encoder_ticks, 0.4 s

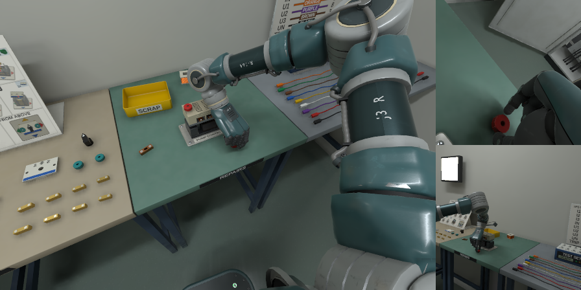R joints 111 32 -131 91 -58 97 18, 465 -196 22, 0 0 -100, -89 -45 0, 16, tips 15 25 124, 15 67 125, 7 45 64, -10 42 56, -22 41 51. Torso joints 648. Base. Camera 126 -27 483, 59 -20 -79, -32 -95 0
3312,2409,561,3083,1387,3152,2258,16,15,25,124,15,67,125,7,45,64,-10,42,56,-22,41,51,648,0,0,2048

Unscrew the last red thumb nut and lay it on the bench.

3351,2437,592,2987,1581,3170,2518,22,15,21,124,15,72,125,7,44,73,-10,41,61,-21,39,58,648,0,0,2048
